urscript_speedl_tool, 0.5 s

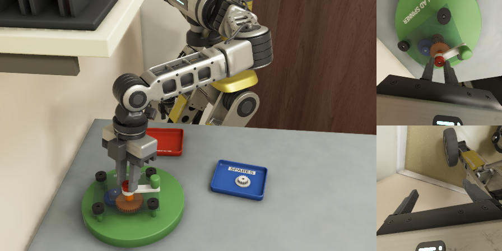R -88 1073 1535, 0 100 0, 45 0 -89, 110. L -128 586 618, -11 98 -14, 79 0 -61, 24. Base. Camera 1532, 0 58 82, 100 0 0

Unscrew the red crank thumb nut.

speedl(in_tool([0.000, 0.000, 0.000, 0.00, 0.00, 0.00]), a=5) # right
rq_move(0) # right
speedl(in_tool([0.087, 0.006, -0.015, 0.00, 0.00, 0.00]), a=5) # left
rq_move(255) # left
set_base([0.000, 0.000, 0.000])
